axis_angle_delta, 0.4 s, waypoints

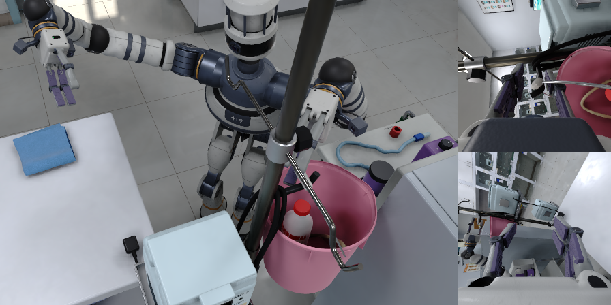R 488 -307 1243, 61 70 -37, 2 -48 -88, 70. L 611 245 1414, 99 -7 -11, -10 10 -99, 40. Camera 1047 254 1966, -60 -16 -78, -37 93 8

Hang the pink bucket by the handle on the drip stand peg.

right position: 0.0 0.0 0.0
left position: -4.3 0.2 0.9; gripper: 5.2
